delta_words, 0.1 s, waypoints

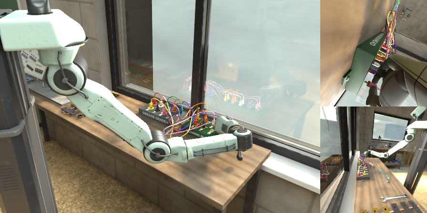R 341 675 1188, 55 25 80, -83 1 57, 0, tips 23 41 129, 25 67 131, 8 54 76, -14 51 68. Base. Camera 742, 0 44 90, 100 0 0

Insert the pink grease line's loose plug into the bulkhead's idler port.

R down 9 tipaway 0 close 1t503520489i503481488m500500500r500500500 B500500500
